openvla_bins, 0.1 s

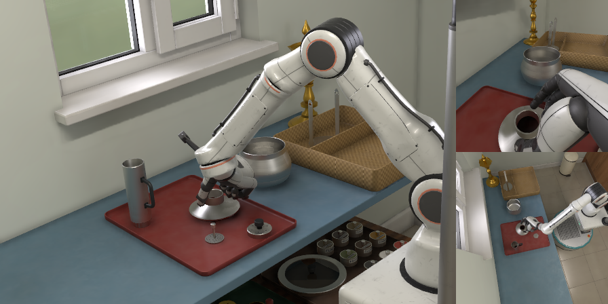R -35 111 1951, -34 62 71, 69 -35 63, 45, tips 21 21 177, 22 112 178, 9 62 105, -14 57 94, -30 56 85. Camera 951, -8 -91 -41

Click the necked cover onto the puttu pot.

128 129 128 128 128 128 73 128 129 128 128 127 128 128 128 128 128 128 128 128 128 128
